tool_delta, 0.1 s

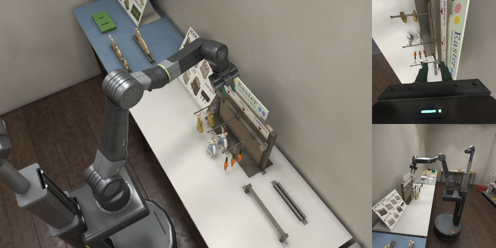R 140 1002 834, 30 95 -4, 85 -24 47, 30. Base. Camera 1456, -3 83 56, 100 4 0

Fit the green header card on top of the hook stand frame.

R498476493494500501500 B500500500
